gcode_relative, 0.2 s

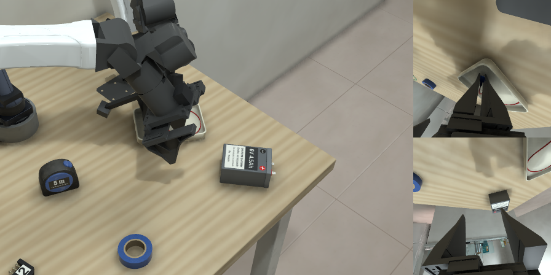R 355 127 122, 45 32 -83, -56 83 1, 75. L 193 211 19, 32 -30 -90, 3 95 -31, 9. Camera 874 -410 921, -44 54 -72, 73 68 6

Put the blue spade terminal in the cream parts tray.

T2 G91 G1 X1.2 Y-3.5 Z1.5 A-1.1 B-0.4 C-0.4 S21.0
